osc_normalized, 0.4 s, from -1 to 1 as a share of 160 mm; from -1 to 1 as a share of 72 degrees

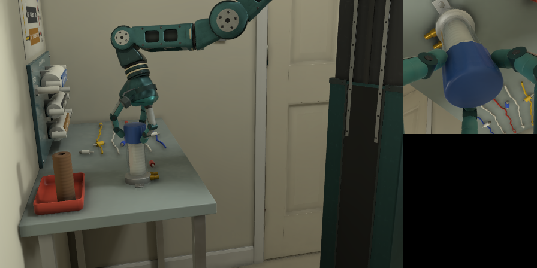R 444 -344 137, 4 -25 -97, 17 -95 25, 54, tips 0 -36 151, 30 17 151, -30 18 152. Base. Camera 977 670 440, -57 -77 -27, -80 60 -2

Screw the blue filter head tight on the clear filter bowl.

[0.001, 0.000, -0.002, -0.001, 0.001, -0.637, 0.47, 0.000, 0.000, 0.000, 0.000, 0.000, 0.000, 0.000, 0.000, 0.000, 0.000, 0.000, 0.000]
